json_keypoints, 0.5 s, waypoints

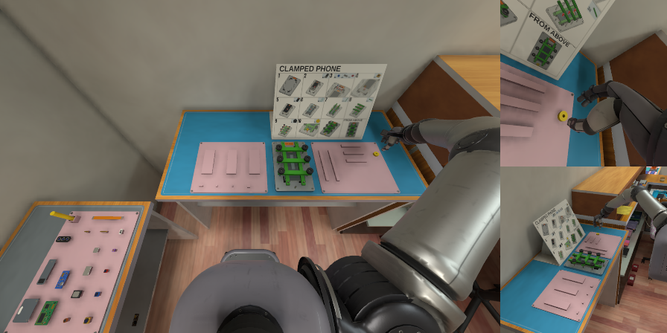R 542 -544 70, -1 0 -100, 88 -48 0, 33, tips 12 17 104, 20 62 105, 6 62 106, -8 34 55. Base. Head 0 59. Camera 119 -3 602, 51 0 -86, 0 -100 0
{"arm": {"points": [542.5, -544.2, 189.6, 518.7, -531.6, 69.7, 565.0, -556.6, 69.4], "thumb": [12.4, 16.8, 104.3], "index": [20.0, 61.6, 105.2], "middle": [5.7, 62.2, 105.7], "ring": [-8.4, 33.7, 55.1]}, "base": [0.0, 0.0, 0.000], "head": [0.002, 1.029]}

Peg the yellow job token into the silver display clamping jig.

{"arm": {"points": [542.8, -551.8, 134.7, 518.9, -540.2, 14.7, 566.4, -563.9, 14.7], "thumb": [12.6, 16.8, 104.3], "index": [20.1, 62.0, 105.2], "middle": [5.7, 62.6, 105.7], "ring": [-8.4, 33.8, 55.0]}, "base": [0.0, -0.1, 0.000]}
